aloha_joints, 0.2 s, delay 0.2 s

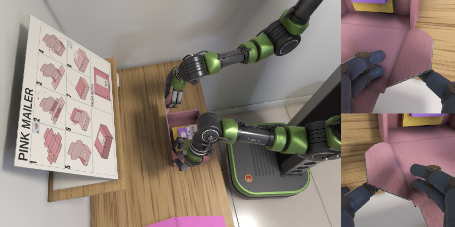R joints -21 11 88 -29 -80 -72, 608 -55 1006, 38 33 -86, -25 94 25, 34, tips 0 -25 144, 12 25 145, -12 28 146. L joints -9 3 98 -29 -82 -73, 583 176 1007, 44 -24 -86, 5 97 -25, 35, tips 0 26 145, 12 -25 146, -12 -28 146. Torso joints 818. Base. Camera 571 461 1966, 3 -43 -90, -100 4 -5
[-0.149, 0.057, 1.710, -0.514, -1.429, -1.267, 0.28, 0.000, 0.026, 0.145, 0.012, -0.025, 0.146, -0.012, -0.028, 0.146, -0.358, 0.189, 1.545, -0.515, -1.402, -1.254, 0.27, 0.000, -0.025, 0.144, 0.012, 0.025, 0.145, -0.012, 0.028, 0.146, 0.818, 0.000, 0.000, 0.000]

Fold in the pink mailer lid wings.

[-0.103, 0.081, 1.717, -0.339, -1.609, -1.072, 0.29, 0.000, 0.027, 0.145, 0.012, -0.026, 0.147, -0.012, -0.027, 0.147, -0.317, 0.212, 1.549, -0.338, -1.579, -1.063, 0.24, 0.000, -0.024, 0.144, 0.012, 0.024, 0.146, -0.012, 0.024, 0.146, 0.818, 0.000, 0.000, 0.000]
